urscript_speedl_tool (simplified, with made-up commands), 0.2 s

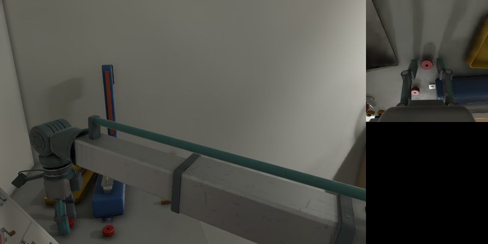R -297 437 558, 0 100 0, -13 0 99, 45. Base. Camera 458, 0 30 95, 100 1 0

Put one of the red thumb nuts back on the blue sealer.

speedl(in_tool([0.000, 0.000, 0.000, 0.00, 0.00, 0.00]), a=5)
rq_move(215)
set_base([0.000, 0.000, 0.00])
